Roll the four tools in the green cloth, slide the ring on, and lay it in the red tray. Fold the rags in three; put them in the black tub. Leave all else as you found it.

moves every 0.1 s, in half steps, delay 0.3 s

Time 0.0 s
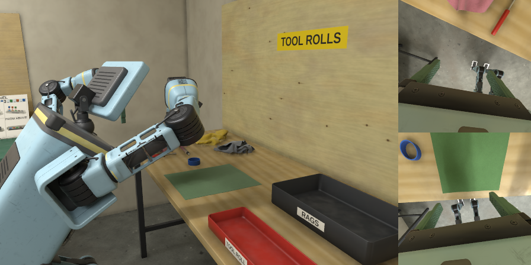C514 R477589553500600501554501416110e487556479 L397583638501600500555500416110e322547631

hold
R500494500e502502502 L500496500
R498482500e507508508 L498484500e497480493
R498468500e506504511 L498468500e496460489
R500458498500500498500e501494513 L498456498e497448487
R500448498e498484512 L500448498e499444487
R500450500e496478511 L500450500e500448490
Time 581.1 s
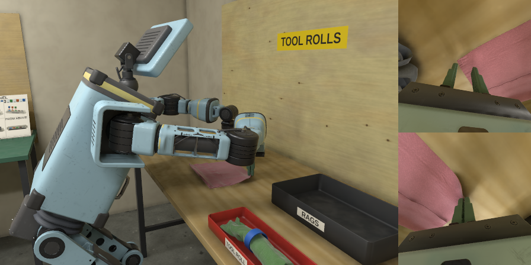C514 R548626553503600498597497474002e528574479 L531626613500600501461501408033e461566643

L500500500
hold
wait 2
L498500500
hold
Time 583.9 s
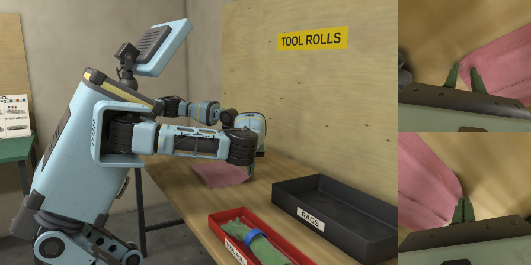C514 R548626553503600498597497474002e528574479 L531630611501600500458501409028e461569642

L497508495
L497508495498500500496
L496506497
R500500500 L496508497500500502496
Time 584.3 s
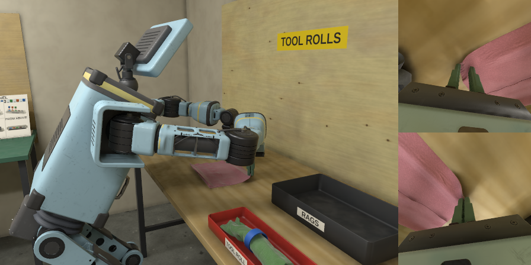C514 R548626553503600498597497474002e528574479 L531630611500600501458501409020e462569642

L497508495
L497508495500500502496
L497508495
L496508497500500500495
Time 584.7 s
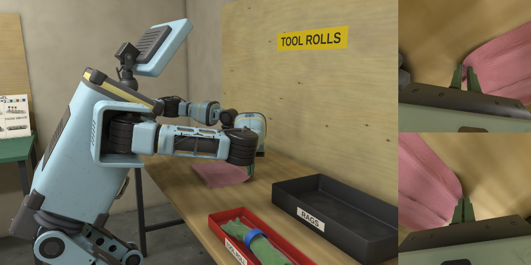C514 R547626553503600498597497474002e528574479 L531630610500600500458500409012e461569642

L495508495
hold
L496508497
L497508495
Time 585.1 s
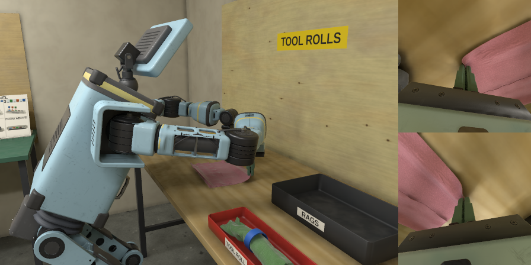C514 R548626553503600499597497474002e528574479 L531630609501600501458501409002e461569642

hold
hold
hold
hold
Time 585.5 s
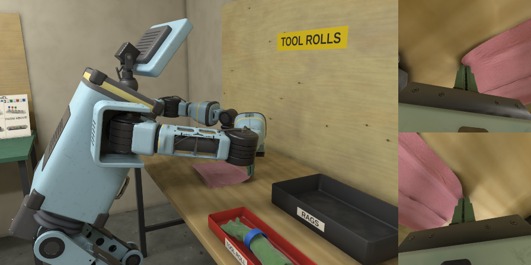C514 R548626553503600498597497474002e528574479 L531630609501600501458501409002e461569642

hold
R502498500502502502500 L498496500500504502500
R504496503503504505500 L498484500500508502500
R500492500502498502500 L496474499500514500500
R492490498500488498500 L492470498502518500500
R489486496499480496500 L488472498502524498500
R485486493499474494500 L487474495505528497500
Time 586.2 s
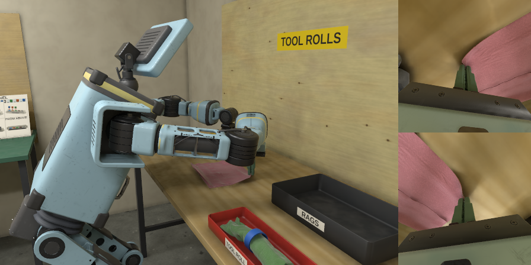C514 R548624553501600500597499475002e528573479 L530626608500600501451501413002e461567642

R481484494499472494500 L483474494505530497500
R477482493499472494500 L481476494505530497500
R473480490499470494500 L477478493505532495500
R471480490499470494500 L473480490505534495500e484482517
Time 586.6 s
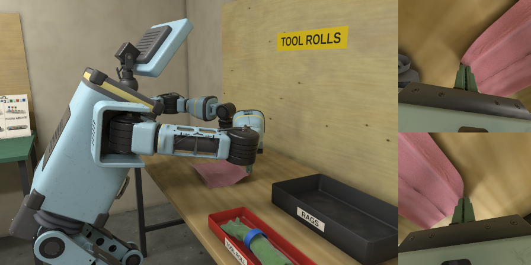C514 R545622552505600500599495491002e528572476 L527621607502600503437504423002e460564645

R469482490499468494500 L471484490503534495500e481484521
R468488487501468494500 L469488490503534495500
R464492486501468494500 L466494489503534496500
R464490488502468492500e499490475 L468490489503534495500
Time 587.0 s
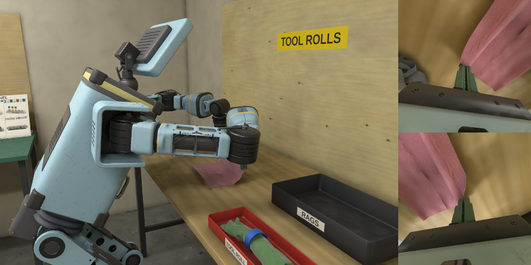C514 R539617550510599501598490514002e529570473 L522617605508600506420509441002e456561649

R462496488502468492500e499490477 L466496489503536495500
R462500488503468495500 L466500489503536495500
R462504486503468495500 L464506488501534494500
R462506486503468495500 L464506486501534494500
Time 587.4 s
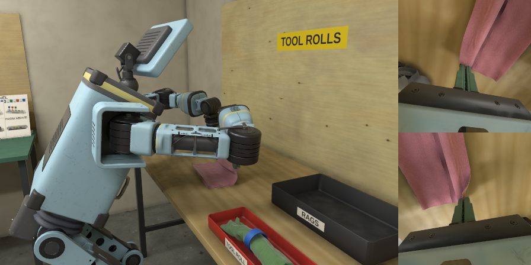C514 R531616548515599506592484537002e528569468 L514615603513599506408514464002e451560653

R462510486503468495500 L466508489502534492500
R462512486503468495500 L466512489500536492500
R466516489505468495500 L468516489499536494500
R466518489505468495500 L469518490499536494500
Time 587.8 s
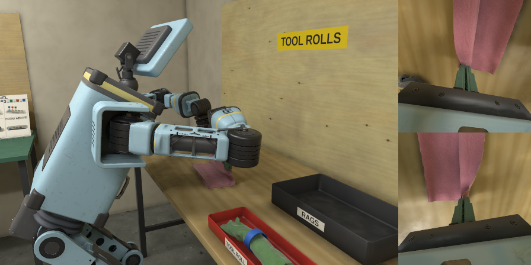C514 R522617545517598512579480557002e528570462 L507617601519598503403520489002e446561657

R470520488505470495500 L473520490499534494500
R473520490505470497500 L475520491499532494500e474506517
R479520494505472497500 L479520494499530494500
R481522494505476497500 L483520494497528495500
